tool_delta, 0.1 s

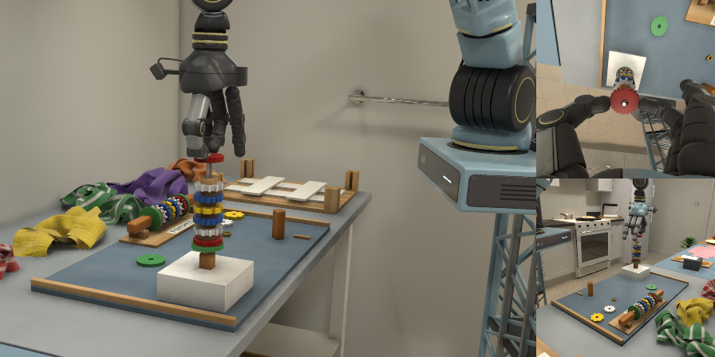R -96 196 1065, 0 100 0, 23 0 97, 42, tips 0 -35 157, 30 97 176, 0 30 160, -30 96 176. Camera 1243, 1 22 98, 100 -4 0

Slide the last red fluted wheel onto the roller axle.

R500500513500501494485t500505498i500500500m500493497r500501500
